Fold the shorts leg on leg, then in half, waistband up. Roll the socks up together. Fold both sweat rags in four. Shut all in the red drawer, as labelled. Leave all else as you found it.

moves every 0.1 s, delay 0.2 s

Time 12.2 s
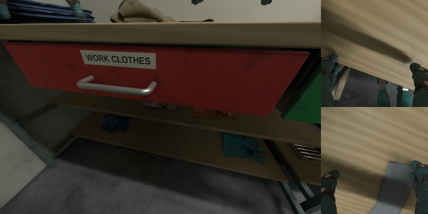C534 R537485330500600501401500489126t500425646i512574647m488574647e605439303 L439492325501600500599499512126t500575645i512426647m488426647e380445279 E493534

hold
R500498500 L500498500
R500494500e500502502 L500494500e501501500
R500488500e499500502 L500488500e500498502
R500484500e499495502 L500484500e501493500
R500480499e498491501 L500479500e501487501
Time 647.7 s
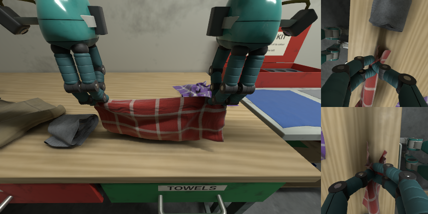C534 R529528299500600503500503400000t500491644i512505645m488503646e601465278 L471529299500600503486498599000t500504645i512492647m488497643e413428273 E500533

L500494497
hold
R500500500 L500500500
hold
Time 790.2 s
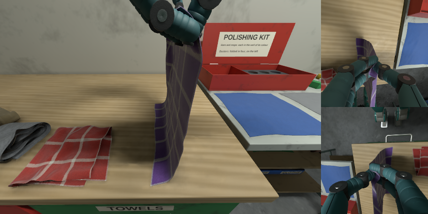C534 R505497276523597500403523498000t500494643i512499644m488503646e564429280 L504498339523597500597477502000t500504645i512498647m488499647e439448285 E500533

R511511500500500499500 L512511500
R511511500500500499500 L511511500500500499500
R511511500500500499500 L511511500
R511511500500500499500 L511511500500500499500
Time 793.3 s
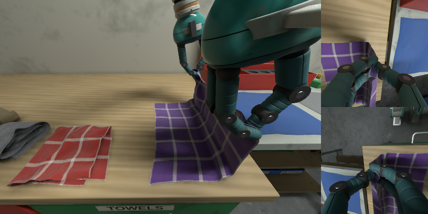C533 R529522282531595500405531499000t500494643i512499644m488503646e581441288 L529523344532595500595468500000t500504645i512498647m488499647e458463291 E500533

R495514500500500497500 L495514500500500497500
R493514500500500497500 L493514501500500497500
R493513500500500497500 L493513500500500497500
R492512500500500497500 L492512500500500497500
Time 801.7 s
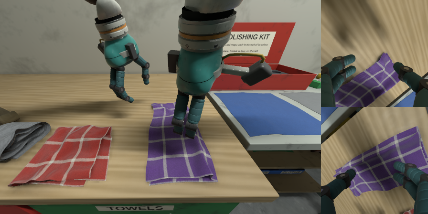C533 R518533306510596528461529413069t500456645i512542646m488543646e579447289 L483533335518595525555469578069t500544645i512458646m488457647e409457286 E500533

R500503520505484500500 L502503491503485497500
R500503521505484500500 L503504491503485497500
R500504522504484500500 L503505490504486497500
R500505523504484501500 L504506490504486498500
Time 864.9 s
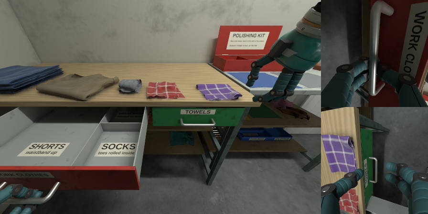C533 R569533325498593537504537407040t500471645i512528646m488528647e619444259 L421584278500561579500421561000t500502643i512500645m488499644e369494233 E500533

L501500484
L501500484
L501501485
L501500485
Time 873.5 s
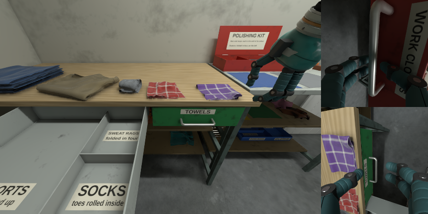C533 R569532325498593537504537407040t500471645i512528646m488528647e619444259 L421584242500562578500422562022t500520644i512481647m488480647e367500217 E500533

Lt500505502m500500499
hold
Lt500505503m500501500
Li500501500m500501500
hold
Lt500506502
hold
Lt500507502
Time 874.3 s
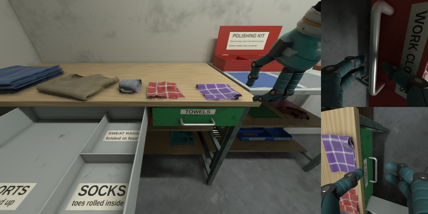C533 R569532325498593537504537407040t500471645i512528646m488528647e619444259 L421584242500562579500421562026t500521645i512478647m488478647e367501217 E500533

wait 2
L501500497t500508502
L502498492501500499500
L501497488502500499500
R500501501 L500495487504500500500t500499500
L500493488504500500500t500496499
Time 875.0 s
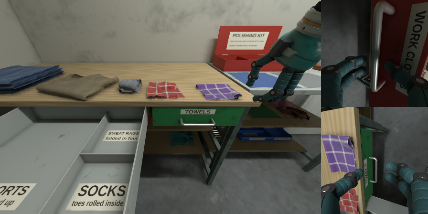C533 R569533325498593537504537407040t500471645i512528646m488528647e619444259 L422583240500561579499421561033t500528647i512478647m488478647e367501216 E500533

L500491489504500500500t500495498
L500490491505500500500
L501489493507500500500
L500488495511500500500
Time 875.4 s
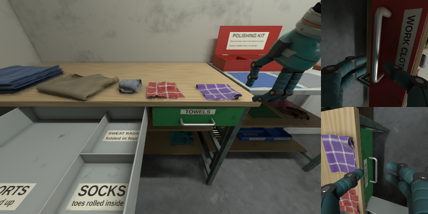C533 R569533325498593537504537407040t500471645i512528646m488528647e619444259 L422579234500555583499417555029t500524646i512478647m488478647e367502211 E500533

L500486497515500500500
L500483498516500500500
L500481498517500500500
L500479498517500500500e502505484
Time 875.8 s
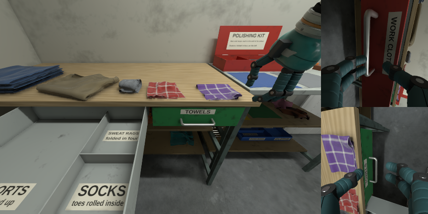C533 R569533325498593537504537407040t500471645i512528646m488528647e619444259 L422573233500540592499408540028t500523645i512478647m488478647e368505208 E500533

L500477499516500500500e500500480
L500472502514500500500e497493481
L500468506511500500500e494487484
L500466510510500500500e493484486
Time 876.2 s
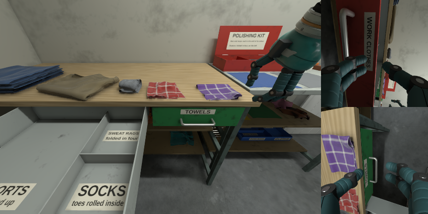C533 R569533325498593537504537407040t500471645i512528646m488528647e619444259 L422563233500517598499402517028t500523645i512478647m488478647e368507201 E500533

L500467514510500500500e494485490
L500475517509500500500e496491500
L500486521506500500500
R499500500 L502492529
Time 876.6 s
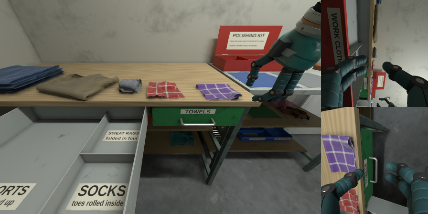C533 R568535327498593537504537407040t500471645i512528646m488528647e618446261 L420550240500503600499400503028t500523645i512478647m488478647e364503197 E500533

R498499501 L504495537499500500500
R497500500 L505497544
R497500500 L506498548497500500500e499497525
R496500500 L507498550e500498527
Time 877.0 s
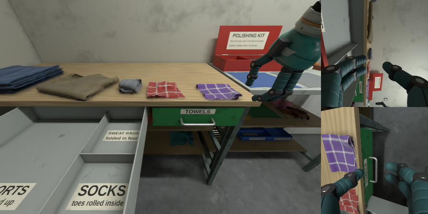C533 R567534327499593537504537407040t500471645i512528646m488528647e618446261 L421547254500500600499400500028t500523645i512478647m488478647e363501202 E500533

R496500500 L508497550497501500500e501498526
R494501501 L510497546494501500500e501496525
R492501502499499500500 L512496541490501501500
R487499506 L516494540488502501500
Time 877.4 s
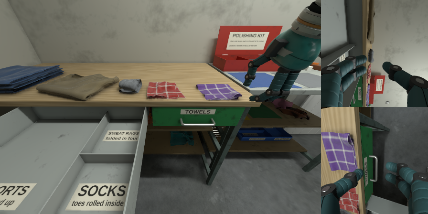C533 R567533325499593537504537407040t500471645i512528646m488528647e618444260 L426544273500504600500400504028t500523645i512478647m488478647e365498211 E500533

R482503508499498500500 L520495539486502501500
R477503511 L524494538485502501500
R474503514499499500500 L527493537485503500500e509493537
R472504515499499500500 L529494536485503500500
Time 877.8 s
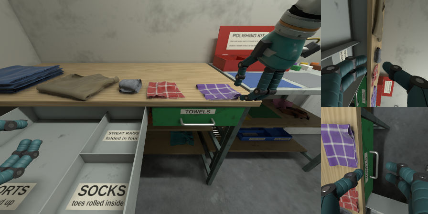C533 R559535330498593536506536407040t500471645i512528646m488528647e613447266 L432544293503522597501403522028t500523645i512478647m488478647e364498224 E500533

R471504516500498500500 L530495536484503501500
R472505516499498500500 L530496534484503501500
R474504516 L529496533485502501500
R476505514499499500500 L527498532485502501500
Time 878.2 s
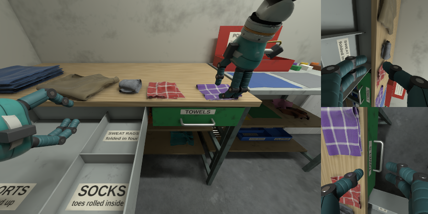C533 R548535335497594535508535407040t500471645i512528646m488528647e605447273 L447540307507544590504410544028t500523645i512478647m488478647e371494239 E500533

R479504512499498501500e480504512 L525499530485502500500
R482504511 L523500529485502500500
R483504511499499501500 L523501528486502500500
R483505511498499501500 L523501528486501500500
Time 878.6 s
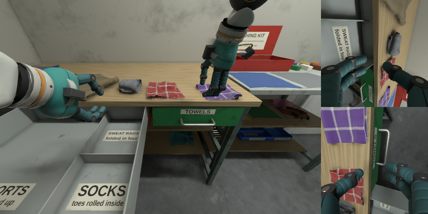C533 R537537341496594533510533406040t500471645i512528646m488528647e593451281 L460540321509564576507424564028t500523645i512478647m488478647e383489259 E500533

R484505511498499502500 L523502528486501500500
R485506511498499502500 L522502527487501500500
R485506511498499501500 L522503526487502500500
R485506510499499501500 L522505525486502501500
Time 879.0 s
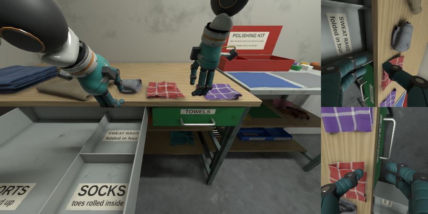C533 R530541347494595530511530405040t500471645i512528646m488528647e586456285 L467543334510577563508436577028t500523645i512478647m488478647e390488271 E500533

R486506510499499501500 L522506525486501501500
R487507510498499501500 L521506524487501500500
R488507510498499501500 L521506523487501500500
R488507510498499502500 L520507523487501500500
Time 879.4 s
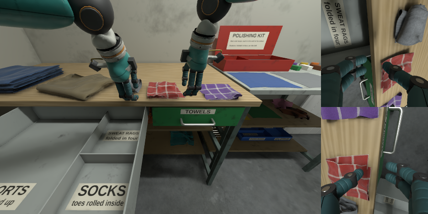C533 R523544352492596527512528405040t500471645i512528646m488528647e579460288 L477545345511588546511453588028t500523645i512478647m488478647e404485281 E500533

R490507510 L519508521487501500500
R492506507499499501500 L515507516490501501500
R494504505 L511505511493501501500
L505503506
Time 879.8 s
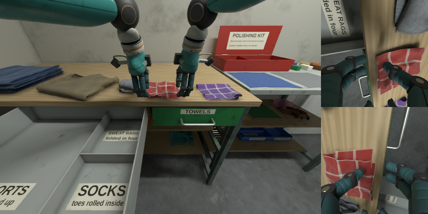C533 R519547356489596524512525404040t500471645i512528646m488528647e573466290 L486549353512596527512472595028t500523645i512478647m488478647e422485287 E500533

R499501501500500500500
L499500500500500500500
R500500500 L499501500
hold
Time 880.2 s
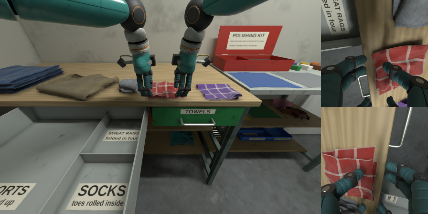C533 R517548357489597523513525404040t500471645i512528646m488528647e570468290 L488549355511597523513476596028t500523645i512478647m488478647e430485289 E500533

Rt500496500i500504500m500504500 Lt500504500i500495500m500496500
R499501501t500490500i500510500m500510500 Lt500513500i500487500m500487500
R498502502 L499502501t500515500i500485500m500485500
R498504502 L499504501
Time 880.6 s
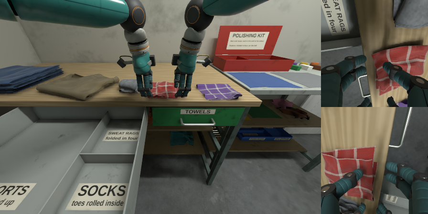C533 R517548357489597523513525404043t500469645i512530646m488529647e570468290 L488550355511597522513476596032t500525645i512476647m488476647e430485288 E500533

R497505503 L500505501501500500500
R497506503 L500505500i500497500
R498506502 L500505500
R498506502 L500505501
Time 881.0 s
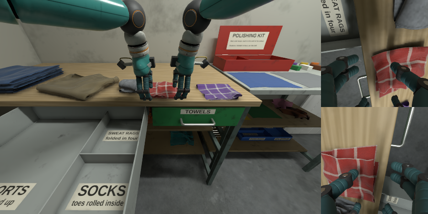C533 R516550358489597523513525404059t500461645i512538646m488537647e568469290 L488551356511597523513476596058t500538645i512463647m488463647e430485288 E500533

R498506501500499500500 L501506500
R498506501 L501506500
R499507501 L500506500
R499507500e495502500 L500507500
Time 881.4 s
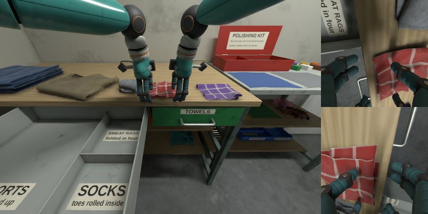C533 R515552359489597523514525404059t500461645i512538646m488537647e567472290 L488554356511597523513475596059t500539645i512462647m488463647e431487288 E500533

R499507500 L501507500
R499504500 L501505500
R500505499 L501505500
hold
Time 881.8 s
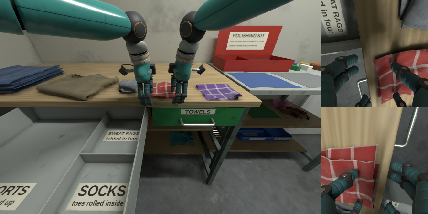C533 R516553357489597523514525404059t500461645i512538646m488537647e566471288 L490555354511597523513475596059t500539645i512462647m488463647e433486286 E500533

hold
R500500501
hold
hold
hold
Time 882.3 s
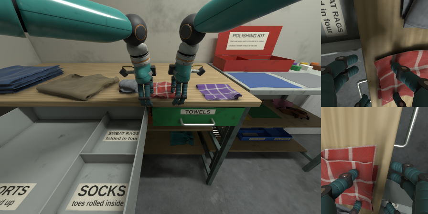C533 R516554357489597523514525404059t500461645i512538646m488537647e566472288 L490556354511597523513475596059t500539645i512462647m488463647e434487285 E500533

L500501500
R500501500
L500502500
R500501500
R500501500 L500501501
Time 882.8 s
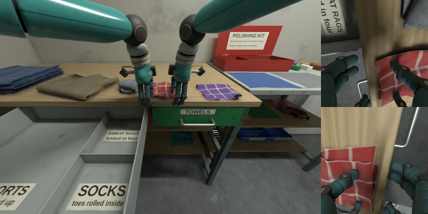C533 R516554357489597523514525404059t500461645i512538646m488537647e566472288 L490556354511597523513475596059t500539645i512462647m488463647e434487285 E500533

L500501501
R500501500 L501502500
R500501501
R500502500 L500501500
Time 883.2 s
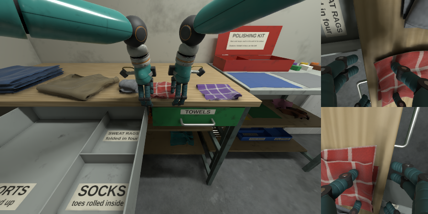C533 R516555357489597523514525404059t500461645i512538646m488537647e566472288 L490556354511597523513475596059t500539645i512462647m488463647e434487285 E500533

R499501500 L500501501
hold
hold
hold
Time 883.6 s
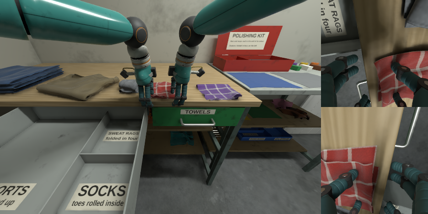C533 R516555357489597523514525404059t500461645i512538646m488537647e565473288 L490557354511597523513475596059t500539645i512462647m488463647e435487285 E500533

R500501500
L500501500
R500502500 L500502500
L500502500
L500502500
R500502501 Lt500501501
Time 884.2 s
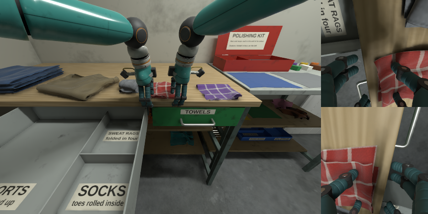C533 R516556357489597523514525404059t500461645i512538646m488537647e565473288 L490557354511597523513475596059t500539645i512462647m488463647e435488285 E500533

L500502501
R500501500
Lt500501500
hold
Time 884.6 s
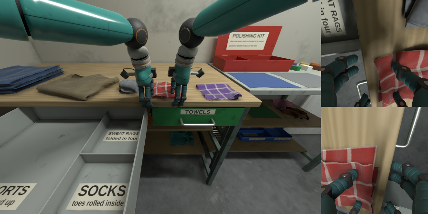C533 R516556357489597523514525404059t500461645i512538646m488537647e565474288 L490557354511596524513475596060t500539646i512462647m488463647e435488285 E500533

hold
R501500500 L500501500500500500500
R502501499500500500500 L502501499
R504501499 L504502498501500500500
R506501498501500500500 L506501497
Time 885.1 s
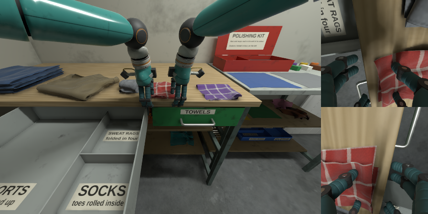C533 R516556357489597524514525404060t500461645i512538646m488537647e565473288 L490557354512596524513475596060t500539645i512462647m488463647e435488285 E500533

R508502497502500500500 L506501497501500501500
R507502497 L507501497501500501500t500499500
R507502497501501500500 L507501497501500500500
R507502497501501500500 L507502497502500500500t500498500
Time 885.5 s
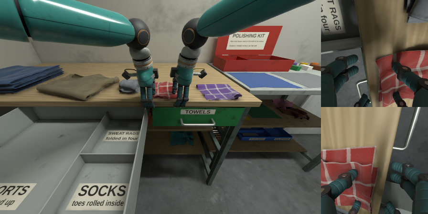C533 R518556356488596526514527405060t500460645i512538646m488537647e569472288 L492558353511596526513473595061t500541646i512462647m488463647e435488285 E500533

R507502497501500500500 L507502497
R508502497501500500500t500502500 L507501497501500500500
R507502497501500500500 L506501498501500500500t500498500
R505503497501500499500 L504501498501500500500t500498500
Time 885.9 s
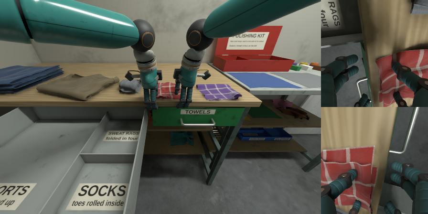C533 R521556355488595528513530405061t500460645i512538646m488537647e574471288 L496558352511595529513470595061t500540646i512462647m488463647e435489285 E500533

R503502498 L503501498t500498500
Rt500503500
R501502500 Lt500498500
Rt500504501
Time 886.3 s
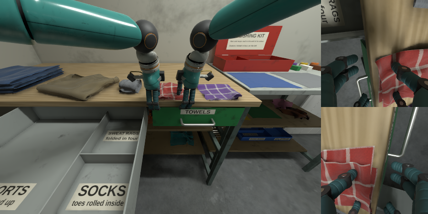C533 R523557354489595530514531406061t500459645i512538646m488537647e575470287 L497558351511595530513469594060t500540646i512462647m488463647e436489285 E500533

hold
R501502499501501500500t500509500i500492500m500492500 L500501500501500500500t500491500i500508500m500508500
R501503498504501500500t500512499i500488500m500488500 L500501499504500500500t500488500i500512500m500512500
R500503497506500500500t500500499i500488500m500488500 L500501498507501500500t500488500i500512500m500512500
R500503495506500500500i500488500m500488500 L500502497507501500500t500487500i500512500m500512500
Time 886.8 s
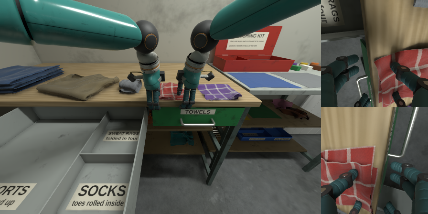C533 R523557354489594533513535407051t500464646i512533647m488532647e577469287 L497558351511594533513466593050t500535646i512468647m488468647e434489285 E500533

R500503494506500500500t500507499i500498499m500497499 L500503497507500500500t500496499i500503499m500502499
R499502495507500500500t500504500i500498500m500497500 L500503497507500500500t500488497i500507498m500507498
R499502495507500500500t500512500i500497500m500497500 L500503496506500500500t500496499i500502500m500502500
R499502495507500500500t500512500 L500502496506500500500t500488497i500508498m500508498
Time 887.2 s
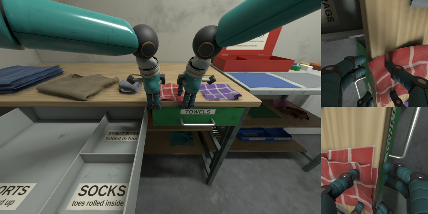C533 R523557352489590542513543411042t500464645i512524646m488523646e579468287 L497558350511590542513457589035t500529646i512477646m488477646e431490284 E500533

R500502495507500500500t500512500m500498500e503498499 L500503496507500500500t500502501i500501501m500500501
R500502494506500500500t500506499i500495499m500494499 L500502497507500500500t500494498i500504499m500503499
R500503494506500500500t500514496i500488497m500487497 L500502498507500500500t500501501i500498501m500497501
R500503496506500500500t500507498i500496499m500496499 L500502499507500500500t500492498i500504499m500504499
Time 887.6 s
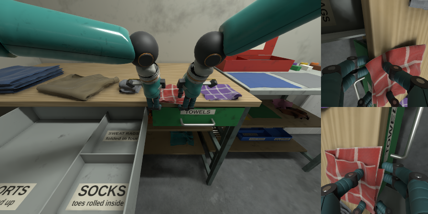C533 R523557351489585552513553416031t500473646i512521646m488521647e581467286 L498558349511585551514447584026t500524645i512481646m488481646e428492283 E500533

R500502498507500500500t500514496i500493498m500494498 L501501499507500500500t500486496i500509498m500509498
R500503499507500500500t500514496i500493498m500494498 L501501500507500500500t500483494i500511496m500512496
R500503500505500500500t500509498i500496499m500496499 L500502501506500500500t500502502i500495502m500496502
Rt500504500i500499501m500499501 Lt500508504
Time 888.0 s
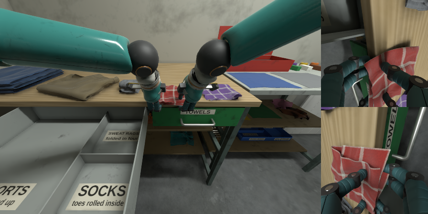C533 R523557350488578562513563423012t500482643i512512644m488511644e584470285 L498558349511578561514438577009t500515642i512488644m488488644e426494282 E500533

Rt500501500i500502501m500502501 Lt500510504i500489503
Rt500501501i500502502 Lt500507503i500496501
Rt500500501i500502501m500502501 Lm500498500
Rt500500501i500502501m500502501 Lt500502501
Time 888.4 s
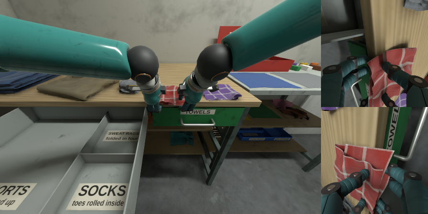C533 R523557350488577563513564425011t500482644i512511645m488511645e584471285 L498559349511576563514436575025t500523646i512479647m488481647e425495282 E500533

Rt500500501
Rt500500501i500502501 Lt500499499
Rt500499501m500501501 Lt500498499
Lt500498499
Lt500498499
Lt500497499
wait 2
Lt500498499
R500502501t500505499i500497499m500497499 L500500500t500494500i500506500m500505500
R500500501500501499500t500512496i500491497m500491497 L501499498t500495500
